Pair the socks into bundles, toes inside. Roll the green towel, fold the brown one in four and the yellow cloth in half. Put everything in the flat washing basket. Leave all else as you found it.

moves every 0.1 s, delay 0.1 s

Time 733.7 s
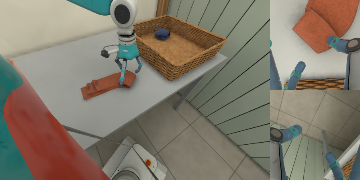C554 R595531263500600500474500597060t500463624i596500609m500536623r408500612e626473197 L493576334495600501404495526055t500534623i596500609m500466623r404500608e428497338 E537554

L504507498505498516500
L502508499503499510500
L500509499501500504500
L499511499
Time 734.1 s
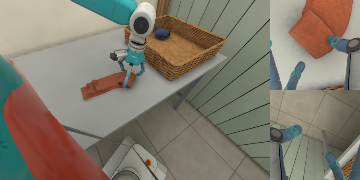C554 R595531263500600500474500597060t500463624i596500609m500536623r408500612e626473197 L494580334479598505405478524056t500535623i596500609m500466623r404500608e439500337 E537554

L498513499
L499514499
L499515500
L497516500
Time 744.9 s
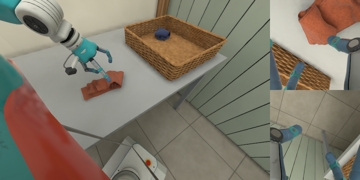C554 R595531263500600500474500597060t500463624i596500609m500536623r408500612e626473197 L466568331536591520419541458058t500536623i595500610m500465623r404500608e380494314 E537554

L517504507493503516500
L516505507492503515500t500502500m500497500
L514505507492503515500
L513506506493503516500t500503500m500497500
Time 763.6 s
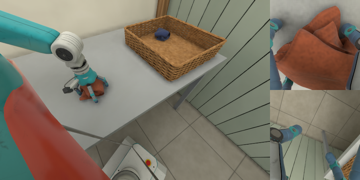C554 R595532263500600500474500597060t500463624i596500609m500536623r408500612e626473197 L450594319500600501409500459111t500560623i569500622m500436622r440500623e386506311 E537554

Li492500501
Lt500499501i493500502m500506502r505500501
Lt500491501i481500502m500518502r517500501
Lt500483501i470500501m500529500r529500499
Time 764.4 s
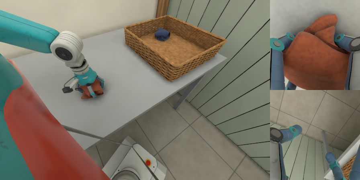C554 R595532263500600500474500597060t500463624i596500609m500536623r408500612e626473197 L450593319501600500409501459060t500540624i536500623m500467623r469500622e386506311 E537554

Lt500501499m500495500
Lt500505500i507500501m500492501r492500501
Lt500510501i513500501m500487501r486500501
Lt500511500i515500500m500486500r485500500
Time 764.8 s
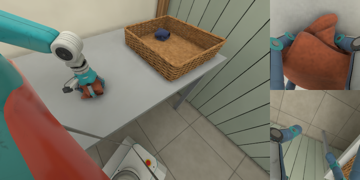C554 R595532263500600500474500597060t500463624i596500609m500536623r408500612e626473197 L450593319500600500409500459073t500545623i540500623m500459623r459500624e386506311 E537554

Li515500500m500486500r486500499
Li513500500m500489500r493500500
Lt500501500i510500500m500492500r497500500
Li508500500
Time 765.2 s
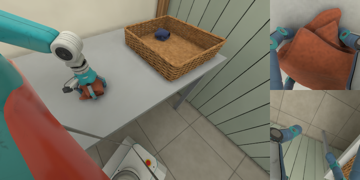C554 R595532263500600500474500597060t500463624i596500609m500536623r408500612e626473197 L449593319500600500409501459093t500553623i553500623m500446623r447500623e386506311 E537554

Lt500496500i498500500m500501500r502500500
Lt500491500i488500500m500510500r509500500
Lt500486499i479500499m500520499r518500499
Lt500482498i471500497m500529497r526500497
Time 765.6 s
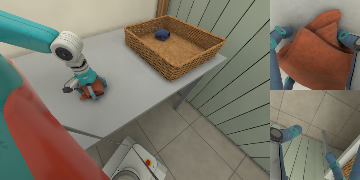C554 R595532263500600500474500597060t500463624i596500609m500536623r408500612e626473197 L450593319501600500409501459086t500547623i551500623m500448623r451500623e386506311 E537554

Lt500490499i483500499m500516499r514500499
Lt500495500i495500500m500505500r503500500
Lt500499501i504500501m500496501r495500501
Lt500500501i505500501m500495501r494500501
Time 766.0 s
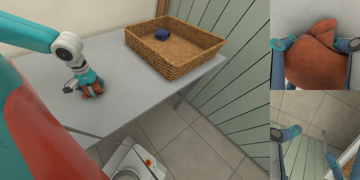C554 R595532263500600500474500597060t500463624i596500609m500536623r408500612e626473197 L449594319500600500409500459054t500534622i532500622m500466622r466500622e386506311 E537554

Lt500505501i508500501m500492501r492500501
Lt500511500i512500501m500489501r489500500
Lt500512500i513500501m500489501r489500500
Lt500509500i512500501m500489501r491500500
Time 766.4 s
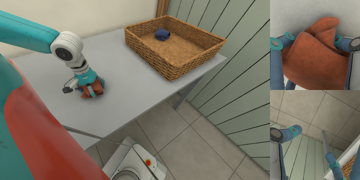C554 R595532263500600500474500597060t500463624i596500609m500536623r408500612e626473197 L449593319500600501409500459072t500543623i541500622m500458623r456500623e386506311 E537554

Li510500500m500491500r496500500
Li509500500m500492500
Lm500494500
Lt500498500i498500501m500502500r503500500
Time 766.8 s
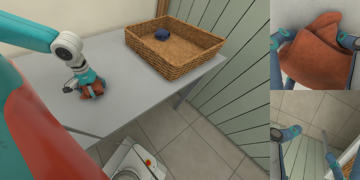C554 R595532263500600500474500597060t500463624i596500609m500536623r408500612e626473197 L449593319500600500409500459083t500548623i549500622m500451623r453500623e386506311 E537554

Lt500493500i488500500m500511500r510500500
Lt500488499i480500498m500520498r517500498
Lt500486498i477500497m500521497r519500497
Lt500489498m500516497
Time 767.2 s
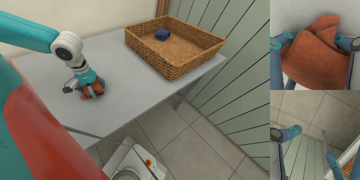C554 R595532263500600500474500597060t500463624i596500609m500536623r408500612e626473197 L449594319500600500409500459057t500537622i534500621m500466622r467500622e386506311 E537554

Lt500498500i499500501m500501501r500500501
Lt500501501i504500502m500495502r495500502
Lt500502502i505500502r494500502
Lt500503501i506500501m500494501r495500501
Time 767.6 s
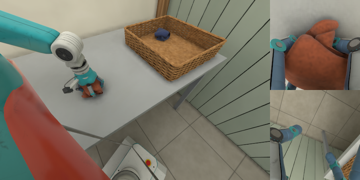C554 R595532263500600500474500597060t500463624i596500609m500536623r408500612e626473197 L449594319500600500409500459052t500534622i531500622m500469622r468500622e386506311 E537554

Lt500505500i508500501m500493501r494500500
Lt500506500i508500501m500493501r493500500
Li508500501m500493501
Li508500501m500493501
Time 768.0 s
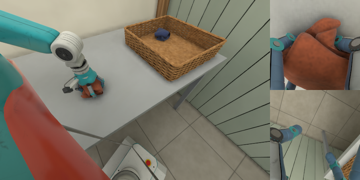C554 R595532263500600500474500597060t500463624i596500609m500536623r408500612e626473197 L449593319500600501409500459062t500539623i536500622m500464622r462500623e386506311 E537554

Lt500498500i498500500m500502500r504500500
Lt500493499i491500499m500509499r510500499
Lt500489498i484500497m500516497r515500497
Li485500497m500515497r513500497
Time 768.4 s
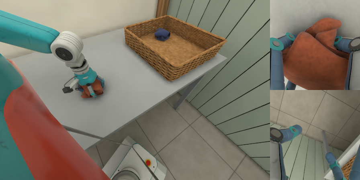C554 R595532263500600500474500597060t500463624i596500609m500536623r408500612e626473197 L450594319500600500409500459057t500536622i534500622m500466622r466500622e386506311 E537554

Li492500499m500509499r507500499
Lt500498501m500503501r502500501
Li500500501m500500501r499500501
Li501500501m500499501r499500501
Lr499500501
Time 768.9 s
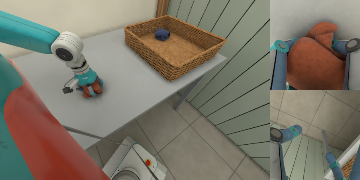C554 R595532263500600500474500597060t500463624i596500609m500536623r408500612e626473197 L449594319500600500409500459041t500529622i525500621m500475622r474500621e386506311 E537554

Li501500501
Lm500499501r499500501
hold
Li501500501m500499501
hold
L499497500t500500501
L499492500
L500487500
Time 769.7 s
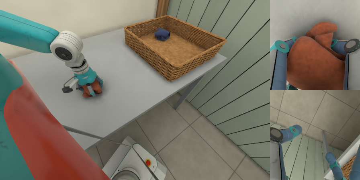C554 R595532263500600500474500597060t500463624i596500609m500536623r408500612e626473197 L449593319500600500409500459043t500530623i526500623m500474623r472500623e386506311 E537554

L500485499t500499500i499500500
L500483499r501500500
L500482500m500501500
L500481501
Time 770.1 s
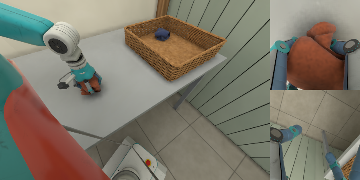C554 R595532263500600500474500597060t500463624i596500609m500536623r408500612e626473197 L449586319500600501409500459043t500529623i526500623m500473623r472500623e384503312 E537554

L500481500
L499480500500498500500
L500479502500494500500
L499478504500491500500
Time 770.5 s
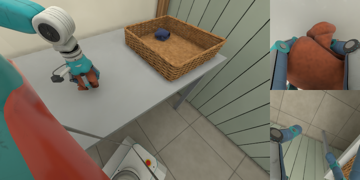C554 R595532263500600500474500597060t500463624i596500609m500536623r408500612e626473197 L449578319500600501410500457042t500529623i526500623m500474623r472500623e383498314 E537554

L500477508500490500500
L499476512500490500500
L500474515500490500500
L500473518500490500500
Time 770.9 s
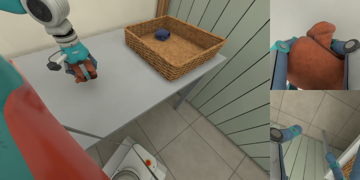C554 R595532263500600500474500597060t500463624i596500609m500536623r408500612e626473197 L449567324500600500418500443042t500529623i526500623m500474623r472500623e381490317 E537554

L500473521500490500500
L499472523500490499500
L499470525500490499500
L500469528500490500500
